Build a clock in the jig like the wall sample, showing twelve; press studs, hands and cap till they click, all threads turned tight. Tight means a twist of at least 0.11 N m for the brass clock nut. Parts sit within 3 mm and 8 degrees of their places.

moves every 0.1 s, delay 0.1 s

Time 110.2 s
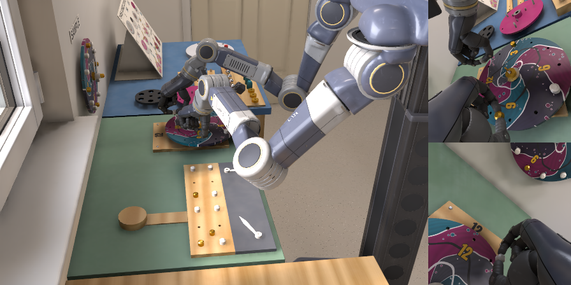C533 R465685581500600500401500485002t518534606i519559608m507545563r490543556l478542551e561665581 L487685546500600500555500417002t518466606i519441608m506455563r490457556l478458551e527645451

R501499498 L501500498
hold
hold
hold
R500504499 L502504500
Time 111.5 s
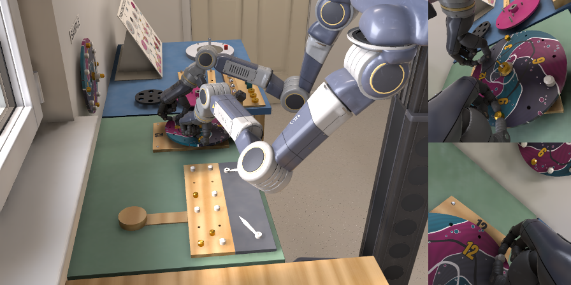C533 R464691580500600500401500485003t518534606i519558607m507545563r490543556l478542551e562666580 L488691546500600500555500417002t518466606i519441608m506455563r490457556l478458551e529648451

Rt501504499i501496498 Lt501496498i501505497
Rt500501499i500498499 Lt500499499i500502499
Rt500499500i500501500 Lt500501500i500499500
Rt500498500i500502500 Lt500502500i500498500
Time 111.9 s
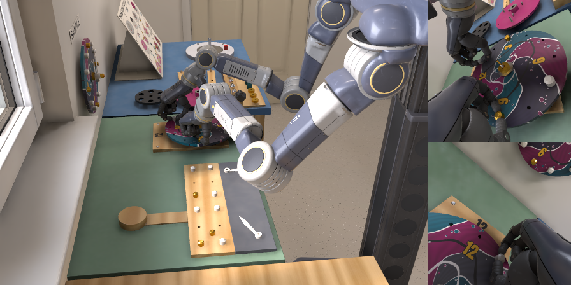C533 R464691580500600500401500485003t518533606i518559607m507545563r490543556l478542551e562666580 L488691546500600500555500417003t518466606i518441608m507455563r490457556l478458551e529648451

Rt500497501i500503500 Lt500503501i500497500
Lt500503500
Rt500499500m500500501r500499501l500500501 Lt500501500i500498500m500500501
Ri499501500m500499505r500498504l500498504 Lm500501505r500501502l500500503
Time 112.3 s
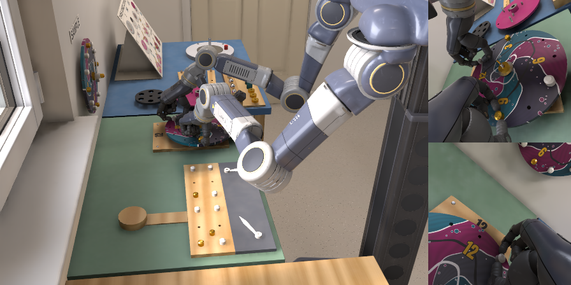C533 R464691580500600500401500485007t518531607i519562607m507545563r490543556l478542551e562666580 L488691546500600500555500417008t518469606i518438608m506455563r490457556l478458551e529648451

R501498500t499497499i499504500m500499506r500499503l500499503 Lt499503500i499496500m500501506r500502506l501502505
R501493500t499497500m500500506r500499507l501498505 L501493500m500500506r500502504l500501503
R501487497m500500506r500499505l500500503 L501487498m500500506r500502506l501502505
R504488484500497500500m500500505r500500504l500500503 L501486487500499500500m500501505r500501505
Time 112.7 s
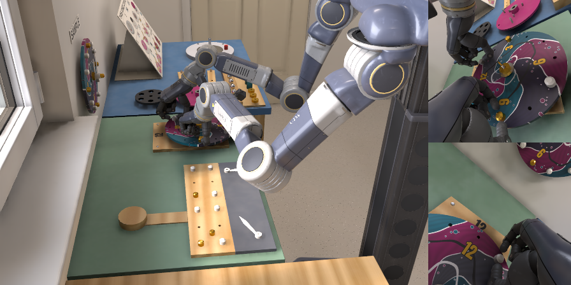C533 R464688580500600500401500485012t517528606i518565607m507544570r490541563l478540556e561666580 L488688546500600500555500417012t517472606i517434608m507456570r490459561l478460556e529647451

R507492470500493500500r500500502l501500502 L501488472500497500500m500501504e506501479
R509495457500490500500r500500502 L501491459500495500500r500500502l500500502e514505470
R510496449500488500500m500500501 L502493451500494500500r500500501e522509466
R511497445500487500500r500499501l500500501 L502496448500494499500e527510466
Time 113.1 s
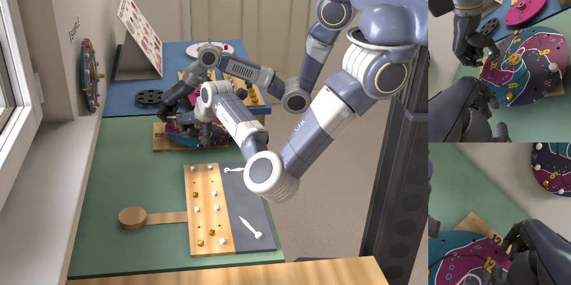C533 R468686566500600500404500474012t517528606i517566607m507544573r490541565l479540558e562666578 L488684533500600500560500420012t517472606i517434608m507457574r490460565l479461559e532648443

R511498446500487500500 L501497447500494499500e530509468
R511499447500487500500l500499501 L502498448499494500500e532508471
R511499447500487500500 L502498448499495500500e533506473
R511500446500487500500 L502499448499495500500e533504476
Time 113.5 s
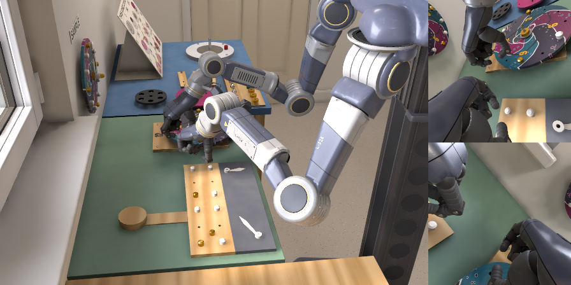C533 R474685540500600501412500453012t517528606i518566607m507544574r490540566l478539559e562667575 L490683508500600500567501426012t517472606i517434608m507457574r490460566l478461560e550653427

R511500447499487500500 L501500448499494499500e533503478
R511500447499488500500 L501500448500494499500e533501480
R511500447500488500500 L501501448500494500500e533499482
R511500447500487500500 L502501448499494500500
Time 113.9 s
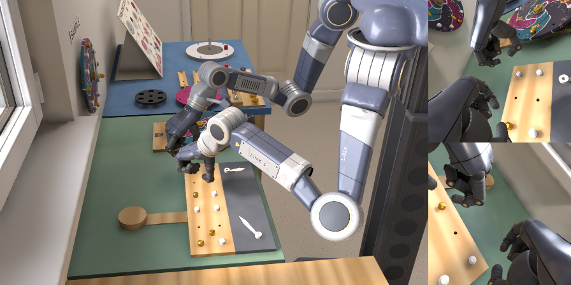C533 R479686516500600501422501437012t517528606i518566607m507544574r490540566l478539559e558665572 L491683485500600501574501432012t517472606i517434608m507457574r490460566l478461560e566654419

R511500447499487500500 L502501448499494500500
R511501448499487501500 L502502448500494499500
R511502448499487501500 L502503449500494499500
R511502448500488500500 L501505449499494500500
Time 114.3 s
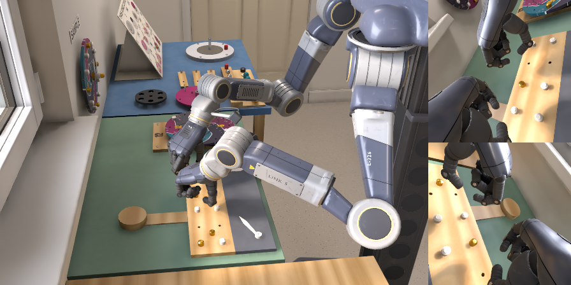C533 R484686493499600500436500423012t517528606i518566607m507544574r490540566l478539559e550662567 L492684462500600501580500439012t517472606i517434608m507457574r490460566l478461560e580653415

R511502449500488500500 L501506451499494500500e520493492
R509504456499489500500 L501508459499495500500e516494494
R508506467499492500500 L501510470500496500500e511497498
R505508483499496500500 L501510485
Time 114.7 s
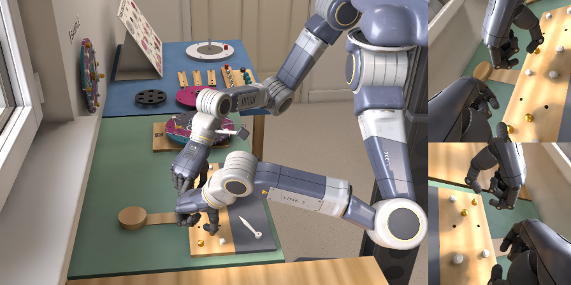C533 R489688474500600501449501414012t517528606i518566607m507544574r490540566l478539559e543657559 L493688444500600501584500446012t517472606i517434608m507457574r490460566l478461560e588651413

R502508496 L501509496
R501505501 L501505501499500500500
hold
hold
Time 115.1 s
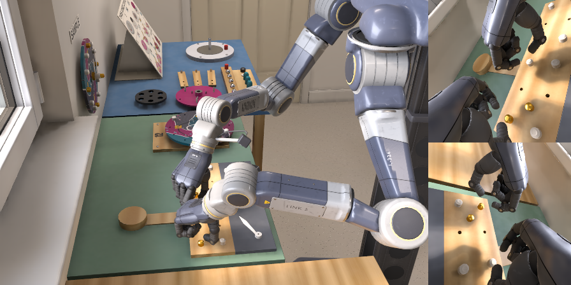C533 R489691473500600500450500414012t517528606i518566607m507544574r490540566l478539559e543658558 L493691443500600500584500446012t517472606i517434608m507457574r490460566l478461560e588652414

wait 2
R500499502
R501499503 L501499502
hold
R501500502 L501499502
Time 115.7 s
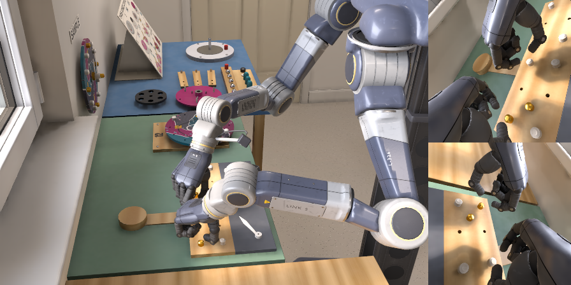C533 R489691473500600500450500414012t517528606i518566607m507544574r490540566l478539559e543658559 L493691443500600500584500446012t517472606i517434608m507457574r490460566l478461560e588652414

hold
hold
R501504501500499501500t500501500 L502505501t500499500
R502509501t500503499i500498499m500500499 L503510501t500497499i500503499m500500499l500500499
R502512501t500502500i500498500m499500500 L502512500t500498500i500502500m499500500l501500500
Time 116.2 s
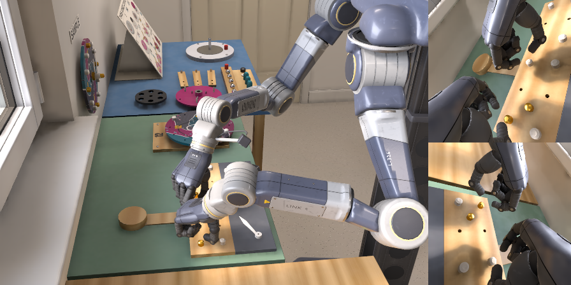C533 R489692473499600500450500413011t517528606i518566607m507544574r490540566l478539559e544658559 L493692443500600500584500446012t517472606i517434608m507457574r490460566l478461560e589652415

R501512500t500502499 L501512501i500502499
R500509500t500504499i500497499m500500498r500501498l501501498 L501510501i500500501m500500501
R501506501t500500499i500499500m500500501r500501500l501500500 L501507500t500499499i500502499m501500500
R501503501t500499501i500500501r500500501 Lt501496499i501504499m500500498r500500497l500500498
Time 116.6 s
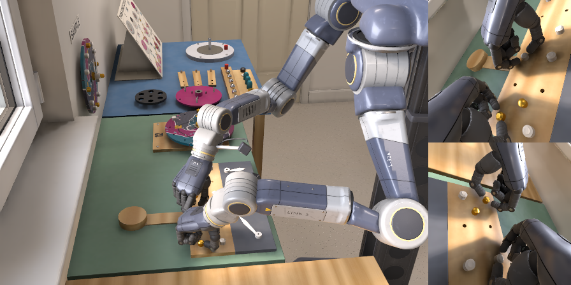C533 R489697473499600500450500413006t517532605i518563607m506544573r490540565l479539558e545659559 L493697443500600500584500446009t517470606i518436608m506457574r490460566l479461560e590654416

R501501501i500501501 L501501501t501500500i500500501m500499500r500500501l499500500
Lr500500501
Rt500503500i500497501 Lt500498501i500502501m500500502l500500501
Rt500504500i500496501 Lt500496501i500504501m500500501
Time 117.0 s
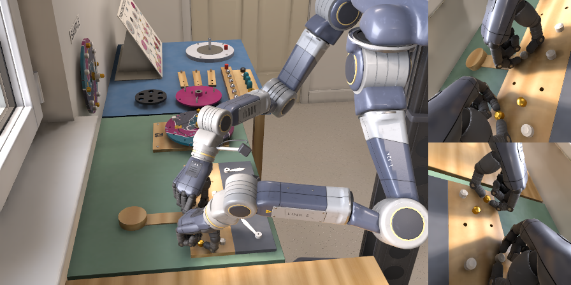C533 R489697473499600500450499413007t517531606i518563607m506543574r490540566l479539559e545659559 L493698443500600500584500446007t518469606i518438607m506456574r490460566l478461559e590654416

Rt500504500
Rt500503500i500495500 Lt500496500i501504501
Rt500498500i500499500 Lt500500499i500501499
Rt500501499i500498499m500500499r500500499l500500499 Lt500498498i500503498m500500498r500500498l500500498
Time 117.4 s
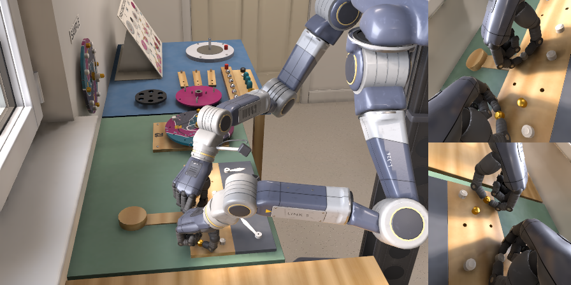C533 R489697473499600500450499413003t517534607i518560608m506543574r490540566l479539559e545659559 L493697443500600500584500446003t518466607i518440608m506457574r490460566l479461559e590654416

Rt501504497i501496497m500500497r500500497l500500498 Lt501495497i501505497m500500497r500500497l501500497
Rt501505497i501495498l501500497 Lm500500497
Rt501505498m500500497r500500497 Lm500500497r500500497l501499497
Ri501495499m500500497r500500497l501501497 Lt500495498m500500497r500500497
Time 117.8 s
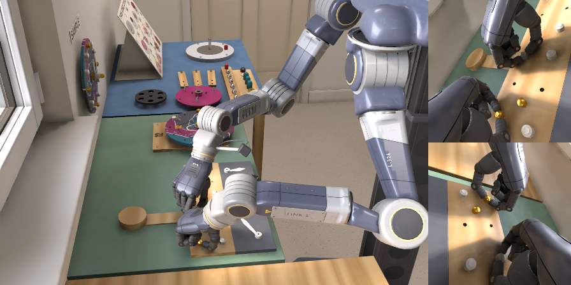C533 R489698473499600500450499413002t518534605i518559607m506543572r490540564l479539557e545659559 L493698443500600500584500446002t518466606i519441607m506456571r490460563l479461557e590654416

Rm500500497r500500497 Li500505498m500500497l500500498
Rt500505498i501494498m500500497r500500497l500500498 Lm500500497r500500497l500500498
Rm500500497r500500497l500500498
L501500500m500500497r500499497l500499498
